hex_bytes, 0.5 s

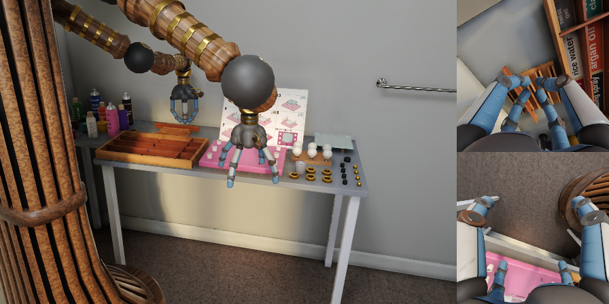R 75 558 1108, 0 100 0, -84 0 55, 195, tips 0 -110 179, 109 0 179, 0 109 179, -109 0 179. L -209 561 1680, -1 100 -1, 16 -1 -99, 21, tips 0 20 179, 20 0 179, 1 -20 179, -20 0 179. Base. Camera 653, 1 40 92, 100 -2 0

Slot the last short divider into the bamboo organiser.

80080080080080080000080080080080080080080080080080080080085150A83D7F67F340BE42800800800800800800800800800800800800800800800
